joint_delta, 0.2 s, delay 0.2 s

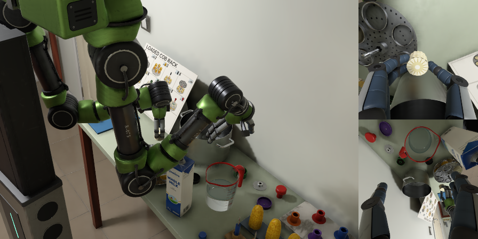R joints 26 -1 138 13 -94 -163, 445 -322 1167, 18 29 -94, -86 50 -1, 126, tips 0 -75 145, 12 74 147, -12 74 147. L joints -37 5 100 -41 -98 -103, 455 26 985, 1 1 -100, 67 74 1, 35, tips 0 26 145, 12 -25 146, -12 -26 146. Torso joints 785. Base. Camera -398 -859 1902, 61 55 -57, 69 -72 3

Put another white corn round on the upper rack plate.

R500500500500500500500t500499500i500500500m500500500 L447529480497458534485t500488496i500509497m500510497 B500500500
